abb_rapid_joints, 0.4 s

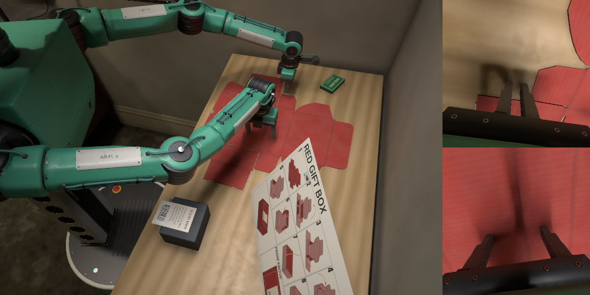R joints 72 -12 -85 45 70 -83 -16, 664 143 16, 2 -1 -100, 95 -30 2, 79. L joints 80 27 -102 37 98 -73 -7, 784 376 12, 0 0 -100, -29 -96 0, 14. Torso joints 614. Base. Camera 618 -582 905, -9 59 -80, 100 3 -8
T_ROB_R: MoveAbsJ [71.8,-11.5,-84.8,44.6,69.8,-83.5,-15.9], vmax, fine, tool0;
T_ROB_R: g_MoveTo 79.2;
T_ROB_L: MoveAbsJ [80.1,27.4,-101.7,37.4,97.8,-73.1,-7.4], vmax, fine, tool0;
T_ROB_L: g_MoveTo 13.9;
Set_torso [614.1];
Set_base [0.0,0.0,0.0];

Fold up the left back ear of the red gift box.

T_ROB_R: MoveAbsJ [71.3,-11.7,-85.5,44.6,69.0,-82.7,-15.4], vmax, fine, tool0;
T_ROB_R: g_MoveTo 80.0;
T_ROB_L: MoveAbsJ [79.8,24.4,-101.1,33.5,97.8,-73.9,-9.1], vmax, fine, tool0;
T_ROB_L: g_MoveTo 14.0;
